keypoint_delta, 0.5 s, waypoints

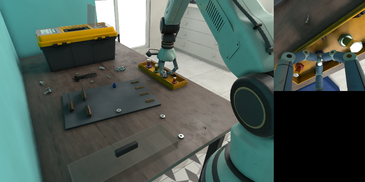R 144 431 847, 0 100 1, 54 -1 84, 14, tips 0 -15 133, 13 7 133, -13 7 133. Base. Camera 453, -1 53 85, 100 1 0

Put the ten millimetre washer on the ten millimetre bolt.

R500500500497500496503500504t500496500i503502500m497502500
